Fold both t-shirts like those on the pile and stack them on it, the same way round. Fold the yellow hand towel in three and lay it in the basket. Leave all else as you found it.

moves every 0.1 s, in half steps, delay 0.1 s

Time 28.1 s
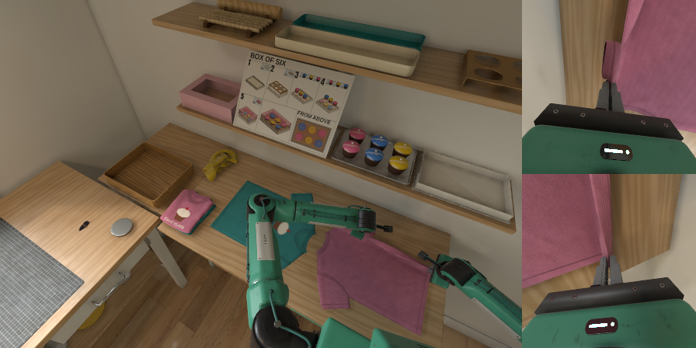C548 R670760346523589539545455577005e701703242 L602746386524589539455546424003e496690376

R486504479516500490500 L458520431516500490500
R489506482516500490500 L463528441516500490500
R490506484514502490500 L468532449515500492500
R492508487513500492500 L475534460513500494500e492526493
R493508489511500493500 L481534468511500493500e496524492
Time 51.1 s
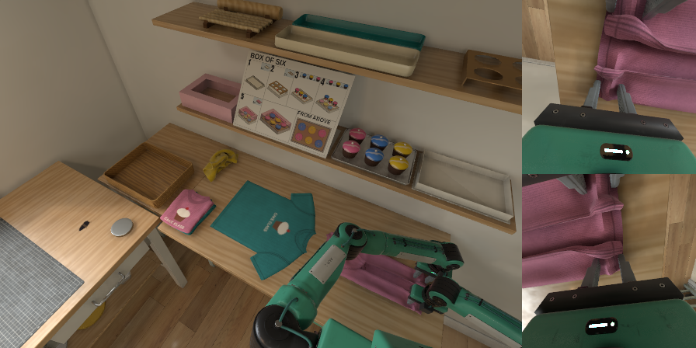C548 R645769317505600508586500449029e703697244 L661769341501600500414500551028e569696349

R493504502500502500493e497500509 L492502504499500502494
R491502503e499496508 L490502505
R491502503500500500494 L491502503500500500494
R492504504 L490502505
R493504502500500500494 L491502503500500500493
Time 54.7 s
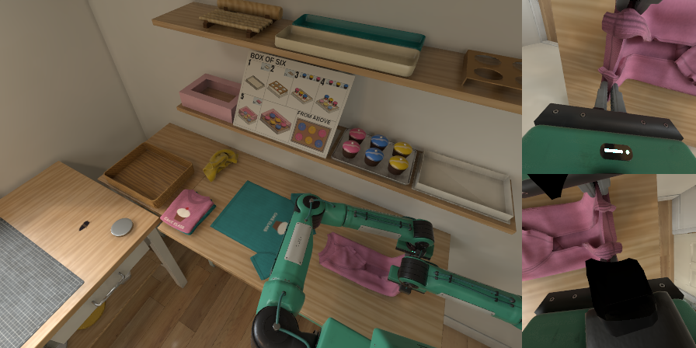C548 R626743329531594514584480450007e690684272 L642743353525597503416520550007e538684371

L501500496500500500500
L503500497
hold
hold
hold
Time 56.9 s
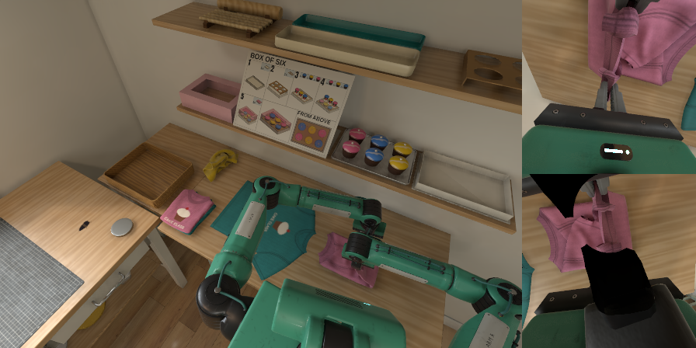C548 R593742348532594513584479450007e656683294 L608742373526597503416521550007e504684391

hold
hold
hold
hold
hold
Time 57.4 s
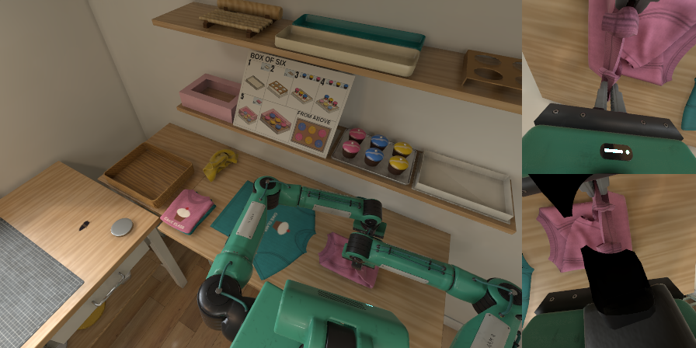C548 R593742349532594513584479450007e656683294 L608742373526597503416521550007e503684391

hold
hold
R485504506496500494500 L485504506496500494500
R475508511492500491500e467486542 L475508513491502491500
R467512516489500488500e454468556 L469512517489502490500
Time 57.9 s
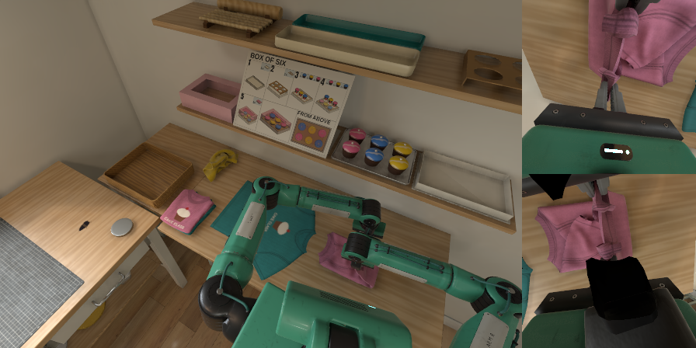C548 R592743349534593512583476450007e655683296 L607743373528596501417524550007e502684391

R469512517489502488500e449458557 L470512515487502489500
R472516514489502488500e449464553 L473516512487502487500
R475516511491500489500e451476547 L474516515489500488500
R475518511491500489500e452484543 L475518511489500490500
R476520509489500488500e448482542 L477520511487502489500
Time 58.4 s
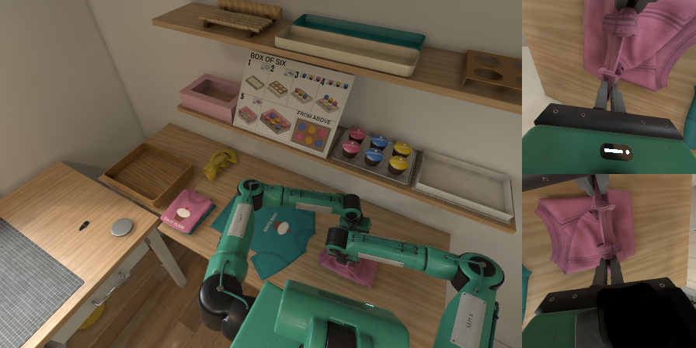C548 R584747353544590503580463453007e642675309 L600747377537592490420537548007e488691394

R479518512491502489500e452488537 L479518512489502490500
R480520510491502489500e456502532 L477522511489502490500
R480522510491502491500e451498532 L480520508489504490500
R480526508491500491500e447490533 L480526508488504492500
R480526508493500489500e448500531 L482526509490504492500
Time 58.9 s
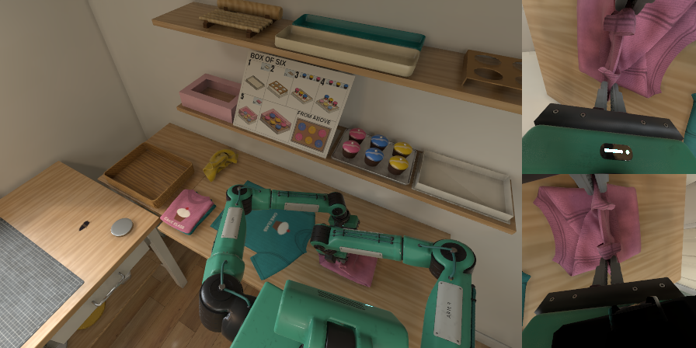C548 R579753356552585495575451455007e629673318 L595753380545587479425549545007e478699394

R481528506493500489500e454518525 L483530507490502492500
R483528507492502491500e459524522 L485528508489502490500
R485530506492502491500 L485530508488502492500
R491514503 L492514506494502494500
R496506499499500497500
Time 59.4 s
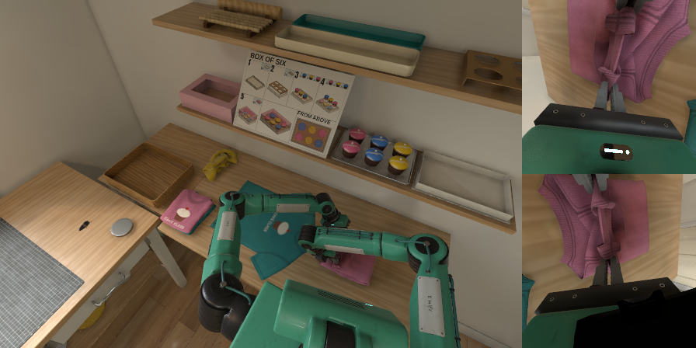C548 R574761359560579489570442458007e617675325 L590761383550581470430559541007e470706392

R501498496
hold
hold
L499498497
R501498496
hold
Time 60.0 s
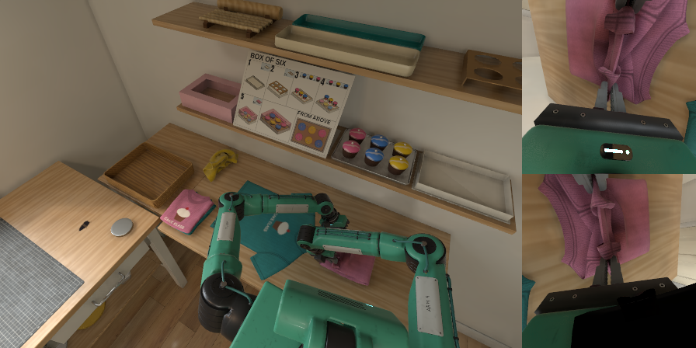C548 R574761359560579488569441458007e616676325 L590761383551581470431559541007e470707392

hold
hold
hold
R499498497500500500507 L499498497500500500506
R496498499500500500521 L498496499500500500521
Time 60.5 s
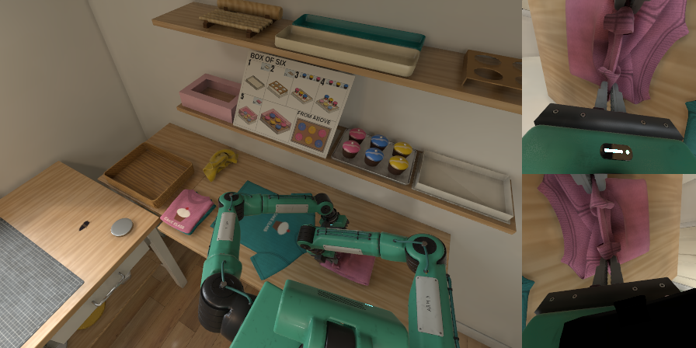C548 R574761358560579488569441458011e616676325 L590761383551581470431559541009e470707392

R496498501 L496496501
R493498502501500503500 L493498502501500503500
R490498505504500508500 L488498504506500508500
R485498508508500515500 L483498507508500513500
R477498511511500518500 L477498511511500518500
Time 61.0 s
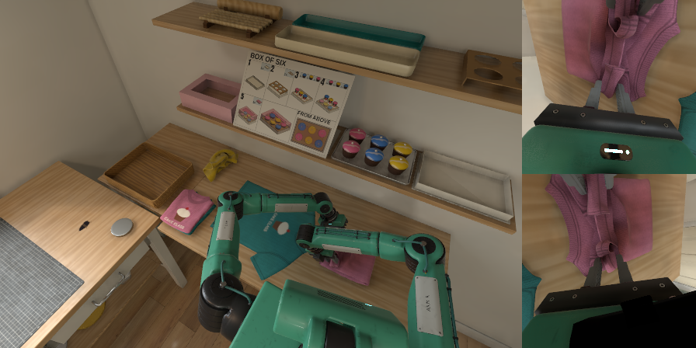C548 R572761360557581490571444458028e615677325 L588761384548583472429556543028e469706392

R472498514511500518500 L474500515511500518500
R470500515510502520500 L472498516513500519500
R469500517510502520503 L467500516511500518500
R472498516510500520500 L470500515511500518500
R474498515511500518500 L475500513511500518500
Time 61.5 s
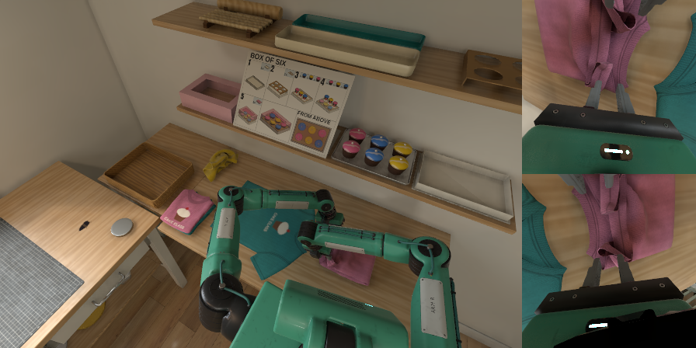C548 R565761364542591497579461453031e619678324 L580761389534592480421539547028e469700394

R480498510511500518500 L482498509513500519500e522476505
R488498504509500518504 L488496504513500519506e526476504
R498490499507500517500 L496488501510500516500e530476504
R501480496508500515504e531492483 L501480496508500513505
R506468494509500511500e533480482 L506466494507500511500
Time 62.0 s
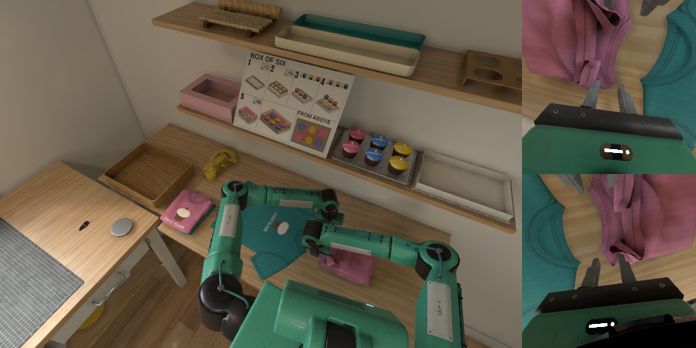C548 R561760366527596504584478450039e624680321 L577760391519598489416522550039e473694395

R509460491507500511505 L509460492507500511505
R512464489507500511500 L509462491507500511500
R516470490507500511500 L514470490507500511500
R519486487505500510500 L516484489505500510500
R521494486504500508504 L519494487504500508503
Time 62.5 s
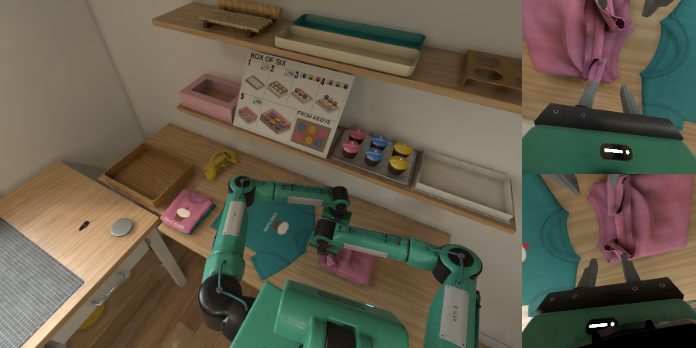C548 R564752365518598510586490449044e633676316 L579752389509599495415511551044e481688396

R525500483502500507500 L524498485504500506500
R530500480502500507500 L528498480504500506500
R535498476502500507500 L535498476504500506500
R543498472503500505503 L540500473504500506504
R548500470503500505500e547496454 L545500471504500506500
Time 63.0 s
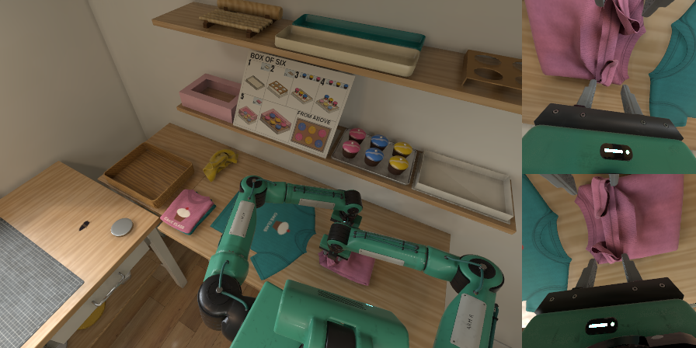C548 R572752360511599512586496449051e643677308 L587752385504600498414504551051e491686394

R551502466502500507500 L551500468503500505500
R556500464502500507500 L554500463503500505500
R559502461502500507504 L557504462504500506503
R564502460502500507500 L562502459504500506500e583496464
R567504457502500507500e552502420 L567502457504500506500
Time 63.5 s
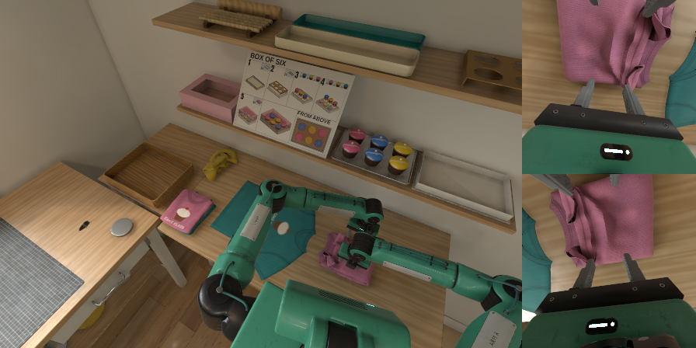C548 R587753352505599514586502449055e657677294 L601753377498600501414498551054e508686389

R572504454503500505500e549496415 L570502456504500506500
R569502458503500505500 L567504457503500505500
R543502472 L541502471501500503500
R515502488 L515500488
hold
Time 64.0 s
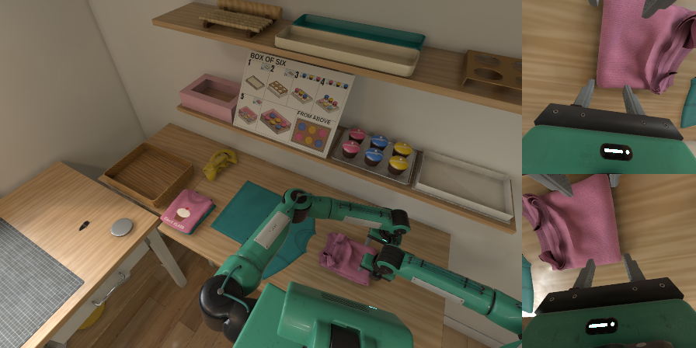C548 R603754343501599516586507449055e669677274 L616754368493600503414493551054e527686378

hold
hold
L499498497
L499498496
L499498497
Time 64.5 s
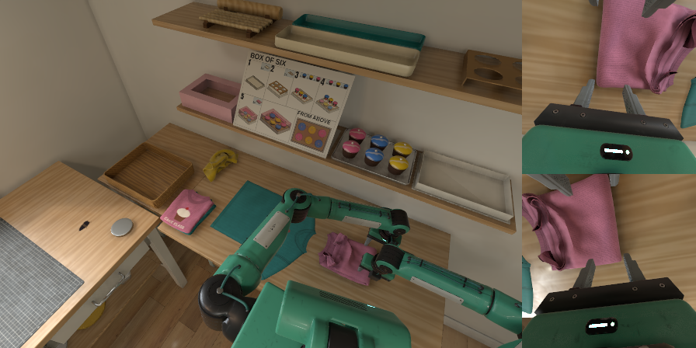C548 R602754343501599515586507449055e669677274 L616754368494600503414493551054e527686378

hold
hold
hold
hold
R497498482503502499500 L479498506502500501491
R496498467 L462498513501500503479
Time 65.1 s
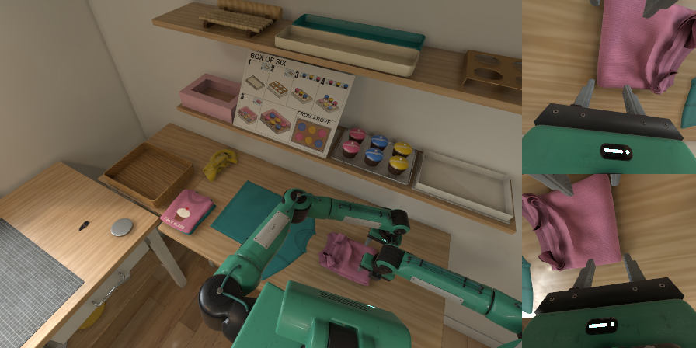C548 R602754343501599515586507449055e669677274 L616754368494600503414493551054e528686378

R495498458505500497500 L451498515501500503500
R496498461505500497500 L452498511501500503489
R497498463505500497500 L454500510503500503500
R498498468503500497500 L456502506503500503497
R498498474503500497500 L456504498501500503500
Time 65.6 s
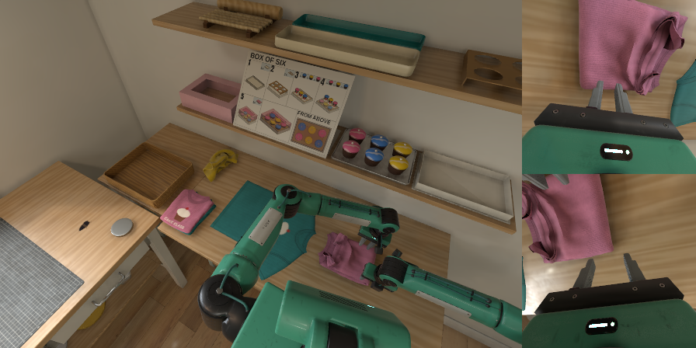C548 R602754334503598519586507449055e671677267 L606754371492600505414490551022e519686383

R497498484503500497500 L452506492501500503500e472498516
R496498492 L449510487501500503500e474496515
L453514484501500503494e470504513
L461518485501500503500e480512508
R498500499 L471520486501500504500
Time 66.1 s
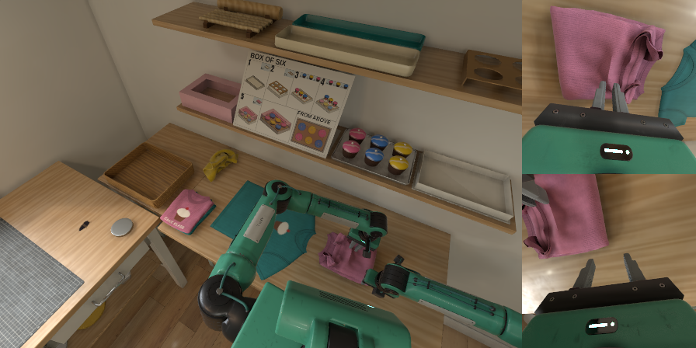C548 R602754330505598521586507449055e672678264 L594757369490599507415488551013e511686388

L484524492
L493526496
L497532497
L497532497
L497528497
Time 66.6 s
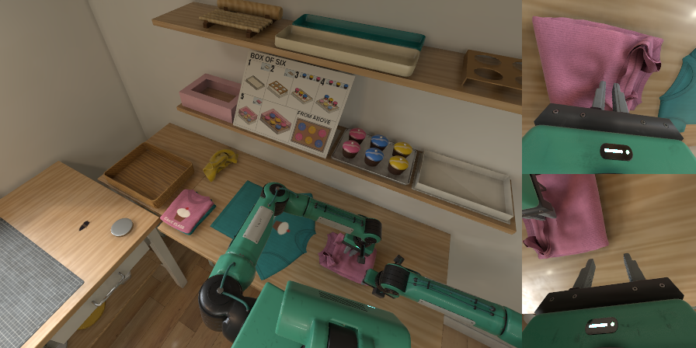C548 R602754330505598521586507449055e672678264 L591763367488599507415486551013e509689388

L498520499501500498511
L496508501
L493500502501500498513
L490500505
L487500506498500499510
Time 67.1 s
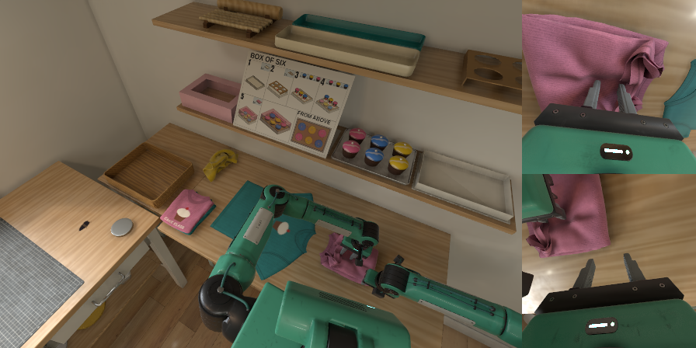C548 R602754330505598521586507449055e672678264 L590768367489599507415487551034e509692388

L483500507
L483500507498500499510
L483500507
L485500508501500498510
L485500508
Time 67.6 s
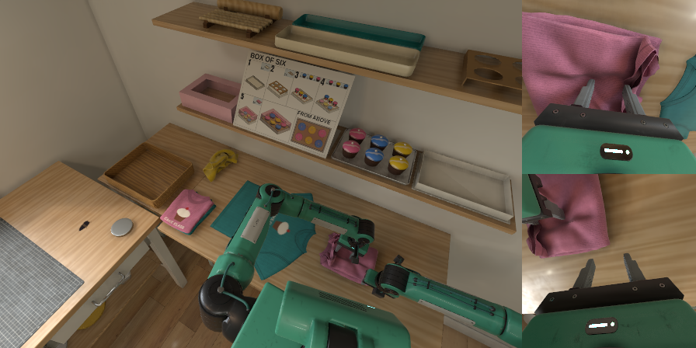C548 R602754330505598521586507449055e672678264 L587767369490599506415488551054e505692389

L485500508500500500510
L482500509
L482500509498500499510
L483500507
L485500508500500500510
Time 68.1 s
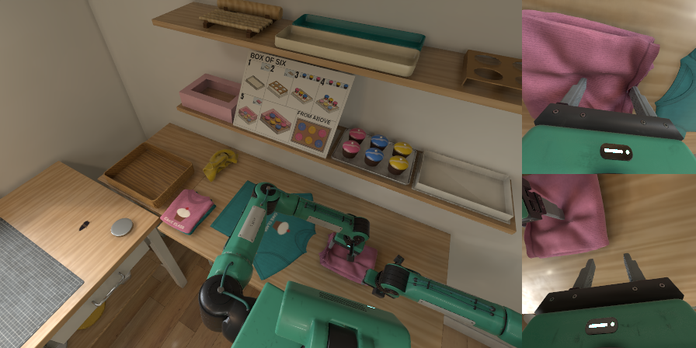C548 R602754330505598521586507449055e672678264 L584767371491599505415490551084e501692391

L487500506500500500500e491496503
L488500504500500500510e491496503
L490500505500500500500e495494503
L493498502e497498501
L495492503500500500500
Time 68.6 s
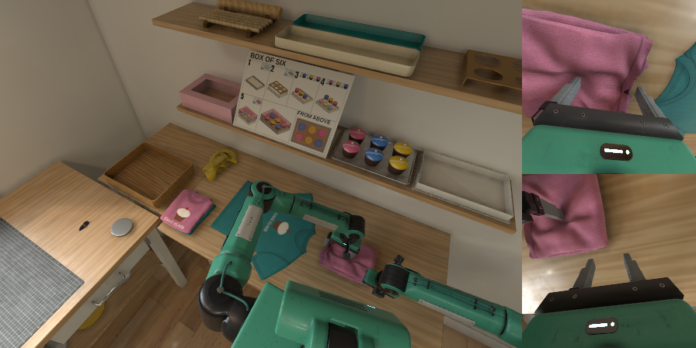C548 R602754330505598521586507449055e672678264 L582767372492600504414491551104e497691392

L497484501
L502470501501500498500
L504460499
L506452500
L508450501498500499500
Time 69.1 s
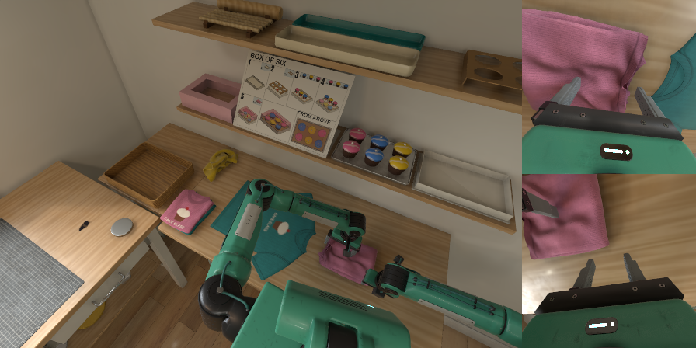C548 R602754330505598521586507449055e672678264 L582762373493600504414492551104e497688392

L505466497
hold
L498498499
hold
hold
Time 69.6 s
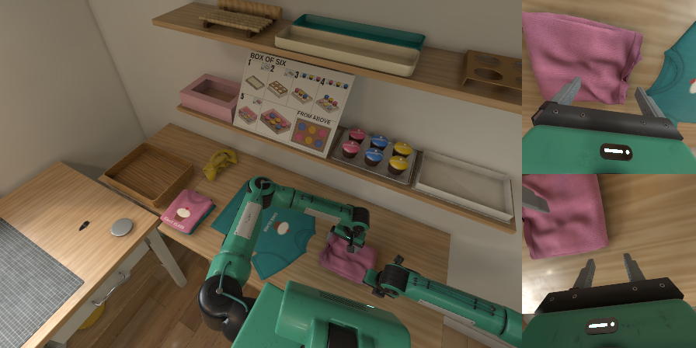C548 R602754330505598521586507449055e672678264 L583755373494600503414493551104e497686393

hold
R496498499
L496498501
hold
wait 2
R498498512499500502500 L534498492500500500490
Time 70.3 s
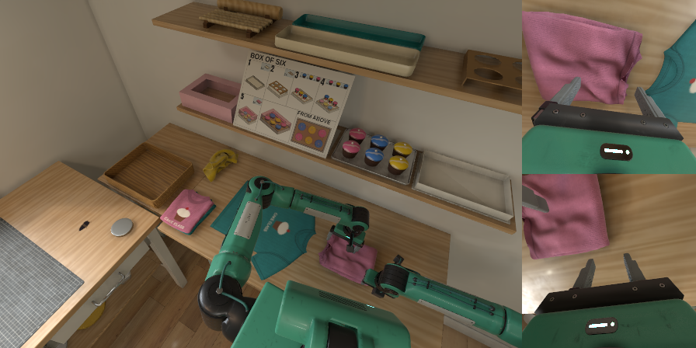C548 R602754330505598521586507449055e672678265 L583755373494600503414493551104e497686393

R499500523497500501500 L567498489500500500481
R499500527497500503500 L583500485
R500502525495500503500e492494523 L578500488501500498471e574502468
R498502525 L568498487501500498500e568498468
R497502522497500501500 L561496489501500498462
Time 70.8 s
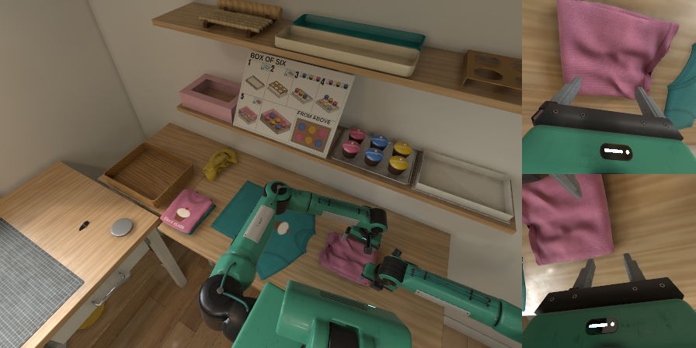C548 R602754336503598518586507449055e671678268 L600756371494600503414493551102e511686387

R497502520497500503500 L552498490
R499504516495500503500 L546498490500500500486
R499506515495500503500 L534498492
R498506512 L525500494
R497510509497500501500 L516506495
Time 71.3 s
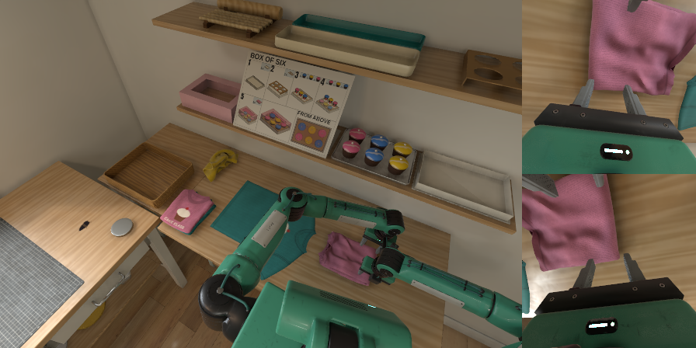C548 R602756341500599515586507449055e669678272 L613756369493600503414493551056e524687380

R497514508497498501500 L513512494501500498500
R498522506497498501500 L508520494
R498526506497500501500 L506528496
R496526505497500501500 L503532497
R497526503497500501500 L501532498
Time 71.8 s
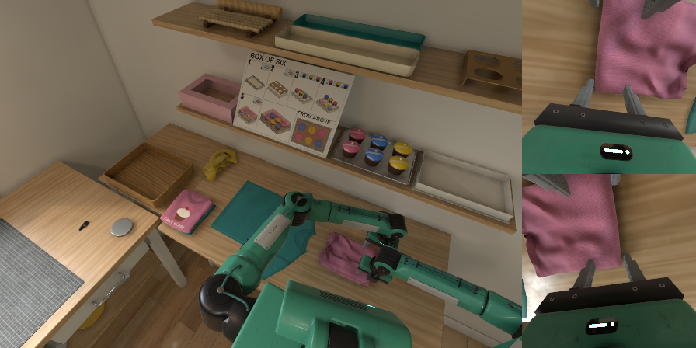C548 R602761343499599512586507449055e668681274 L616761368494600503414493551056e528689377

R497526501 L499528497
R498524499 L498524499
R496522499500500500500 L498524499
R496520499e496510507 L498522499
R498512499e498502506 L498512499e504504495
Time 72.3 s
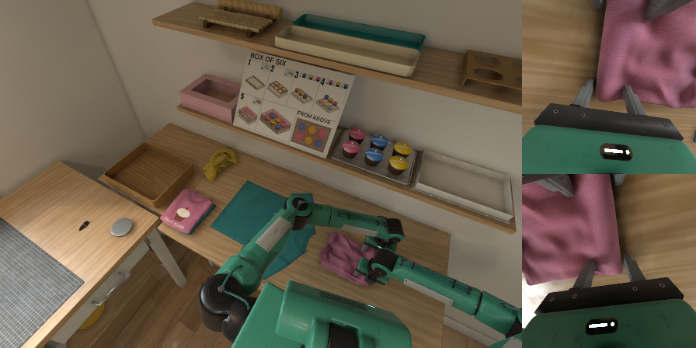C548 R602768343498599511586507449055e667685275 L617768368494600503414493551056e529694376

Le505498497
R498504499
L496504499
hold
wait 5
R498504499498500499494 L496502501500500500493
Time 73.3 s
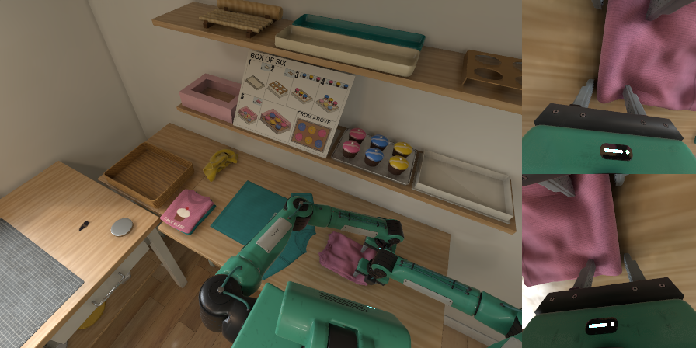C548 R602769343498599512586508449055e667685275 L617769368494600504414493551056e529694375

R496504501498500499487 L493502502500500500486
R493504502 L493502502
R493504502499500497490 L493504502499500497490
R493504502499500497490 L492504504499500497490
R496506501499500497494 L493504502498500499494
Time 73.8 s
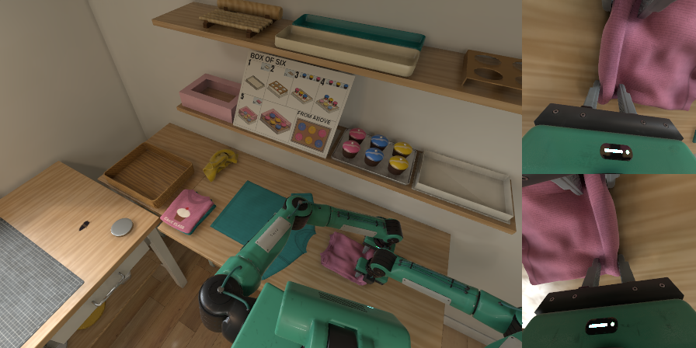C548 R601769344498599512586508449032e667685276 L616769368494600504414493551032e528694376

R493506502 L492504504
R493506502498500499492 L493504502500500500491
L491504503
R496506501498500499492 L491506503498500499492
R493506502
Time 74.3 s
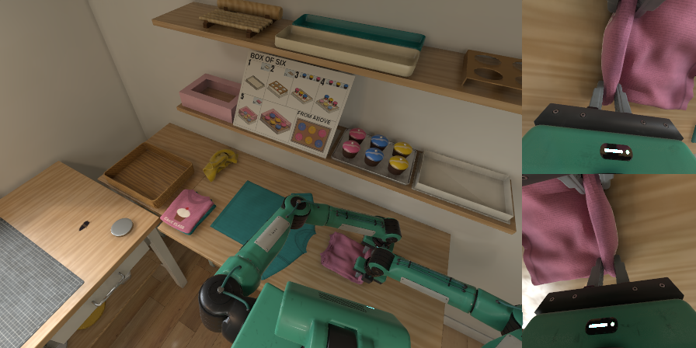C548 R600768345498599512586508449014e666685278 L615769369494600504414492551015e527694377

R493508502498500499493 L491508503500500500492
R493506502 L490508505
R491506501500500500495 L490508505500500500494
R491508503500500500495 L490508505500500500494
R491506503 L490508505500500500495
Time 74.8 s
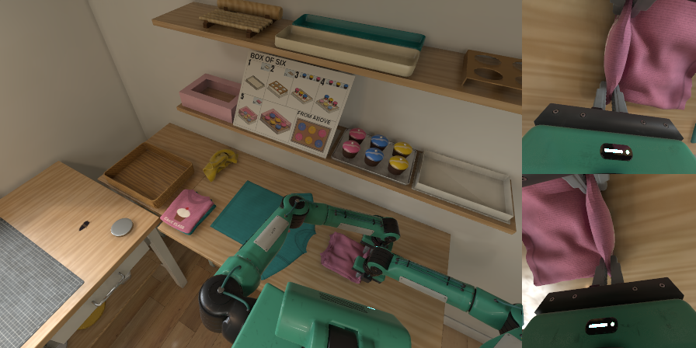C548 R599769345498599512586508449008e665685279 L614768369494600504414493551011e526694378

L490508505
hold
hold
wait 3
R492496499497500497500 L491496501500500500500
R488486498 L489486501499500497500
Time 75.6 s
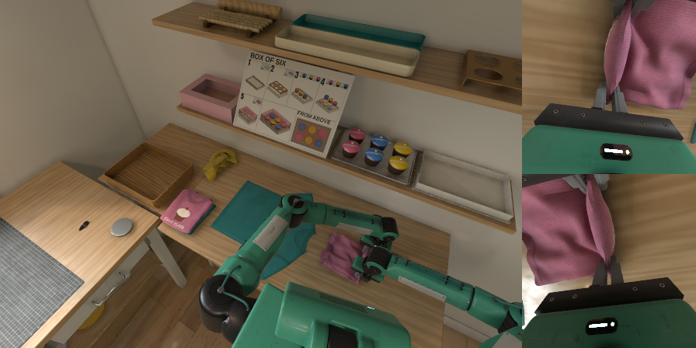C548 R598768346498599512586507449008e665686280 L613768370494600504414493551011e525694378

R485476499497500497500 L487476502497500495500
R484468497497500495500 L485466499497500495500
R482464496497500495500 L482462496497500495500
R482462496497500495500e492476518 L482460496497500497500
R482460496497500497500e489474520 L480460497497500497500
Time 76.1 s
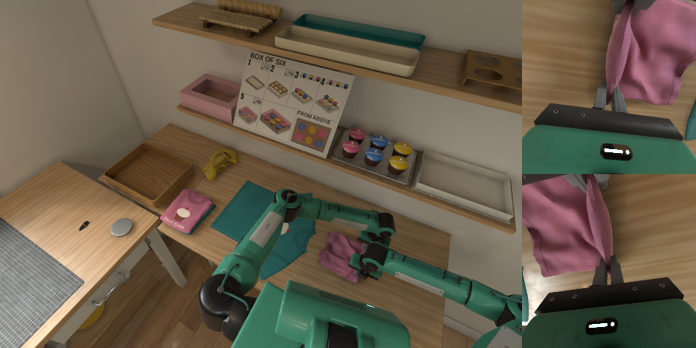C548 R595762346502600509586503449007e664682283 L610762370498600501414498551010e520691382

R480458496497500497500e490476518 L480458497497500497500
R476456496497500495500e489474522 L476456496
R474454496497500495500 L474452496499500497500e473478516
R470450494 L468450496499498496500e468476519
R468444496499498497500 L465442497497498495500e468470519
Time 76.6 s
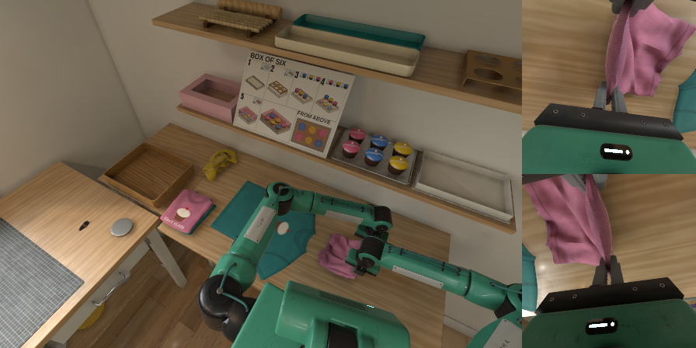C548 R590750345506600507586499449007e661675288 L604750369501600500414501551010e514686386

R465444492497498497500 L462444494497498497500
R465442491497498497500 L462442494497498497500
R465442491497496497500 L463442492499496497500
R468444489497496495500 L463442492499496497500
R468442487499494496500 L463440492499494497500
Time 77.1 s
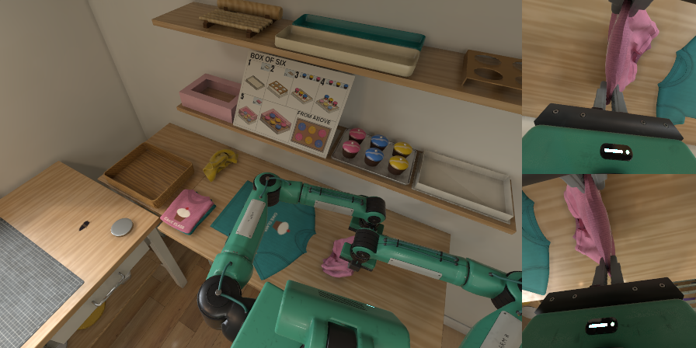C548 R581736343508600505587496451007e657667293 L595736367504600498413505549010e503679391

R469440485499490497500 L461440489497490497500
R470440482497486497500 L458438486497486497500
R473438480497482495500 L456436487499482497500e461464510
R475440479499480496500 L456438487499480497500
R479442480499478497500 L459442491499478497500
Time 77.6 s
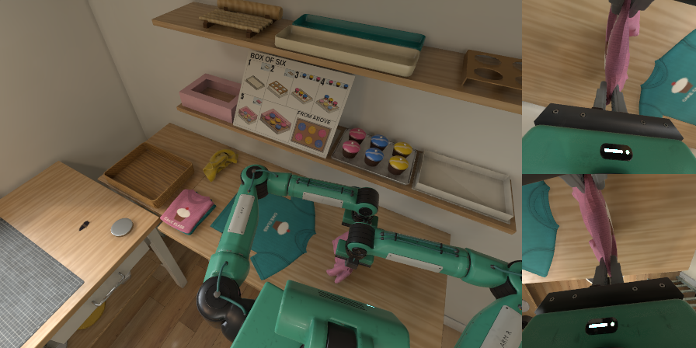C548 R574720339511599505592492462007e652658297 L585720365508600498408508538010e493672394

R489452484497476497500 L465452492499476497500
R495460490497476495500e494472498 L472458495499476497500
R502466494499476496500 L477466499499476497500
R506470496499476496500 L482470503499474497500
R508476496499474497500 L483476501499474497500
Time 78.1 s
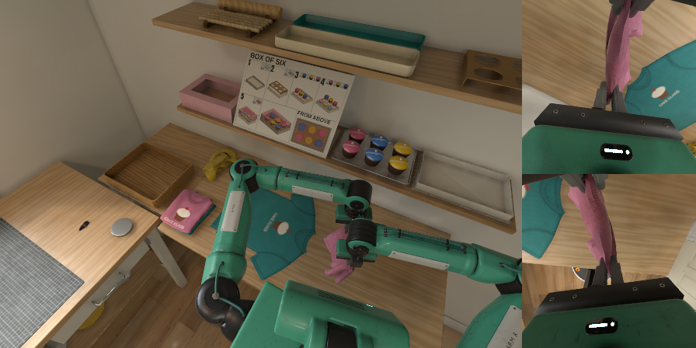C548 R572709337512599507598489482007e650650296 L577709364511599498402511518010e485665395

R509476497499474497500 L485476501499474496500
R511478497499472496500 L483478501499472496500
R511478499499470496500 L484478499499470496500
R511482499501470496500 L482480498499470497500
R513484500501470496500 L484482499501470498500
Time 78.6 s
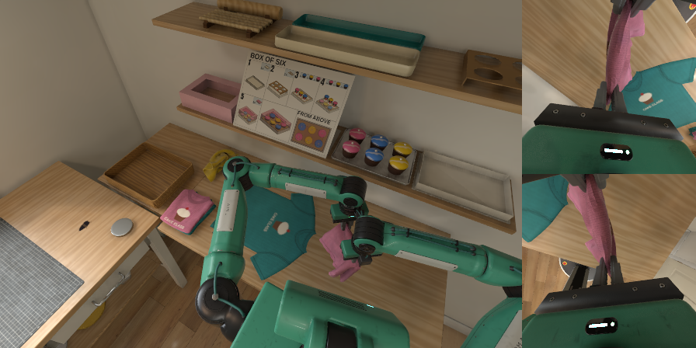C548 R575703337513599509599486507007e652648293 L573703365514599501401514493010e480663396

R515486501501468496500 L482486496501468498500
R514488503499468496500 L483488494501466496500e485486499
R514492503499466496500 L483492494501466496500e485486499
R514494503501468498500 L484494492501468498500e490486499
R508496501501478498500 L489496494500478500500e496498501
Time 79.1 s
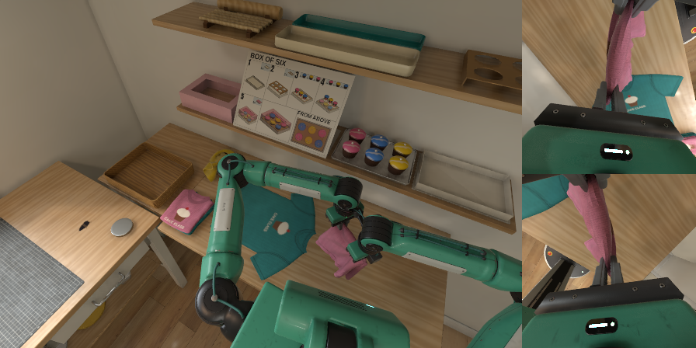C548 R579701338513598514592483535007e655648290 L569701364516599506408517465009e476659396

Le500500500
hold
hold
hold
L499498497501500498500
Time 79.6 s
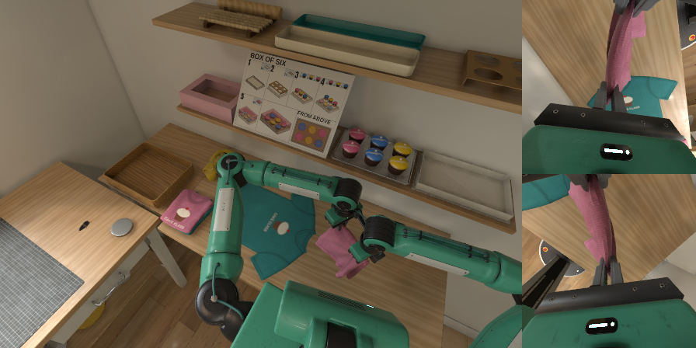C548 R580701338513598515590482541007e656649289 L568701364515599507410517459009e475658395

hold
hold
hold
hold
hold
